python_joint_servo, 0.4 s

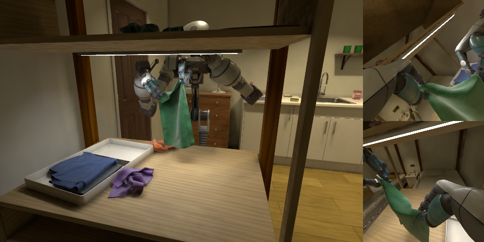R joints 48 13 -10 108 40 -91 46, 732 -61 1207, 3 64 -76, 100 -5 0, 0, tips 19 44 153, 31 63 155, 6 63 155. L joints 66 36 -38 110 39 -66 17, 786 93 1295, 52 -10 -85, -72 48 -50, 0, tips 21 -44 154, 31 -62 155, 6 -62 153. Torso joints 559. Base. Camera 1846 365 1383, -93 -25 -27, -26 97 0
right.servo_j([0.841, 0.228, -0.181, 1.894, 0.697, -1.596, 0.797])
right.gripper.move(0.000)
right.move_thumb(0.019, 0.044, 0.153)
right.move_index(0.031, 0.063, 0.155)
right.move_middle(0.006, 0.063, 0.155)
left.servo_j([1.160, 0.621, -0.664, 1.918, 0.678, -1.147, 0.301])
left.gripper.move(0.000)
left.move_thumb(0.021, -0.044, 0.154)
left.move_index(0.031, -0.062, 0.155)
left.move_middle(0.006, -0.062, 0.153)
torso.move(0.559)
base.move(0.000, 0.000, 0.000)

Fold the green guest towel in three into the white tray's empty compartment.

right.gripper.move(0.046)
right.move_thumb(0.022, 0.024, 0.153)
right.move_index(0.030, 0.091, 0.155)
right.move_middle(0.006, 0.092, 0.154)
left.move_thumb(0.025, -0.079, 0.139)
left.move_index(0.028, -0.040, 0.144)
left.move_middle(0.007, -0.053, 0.149)
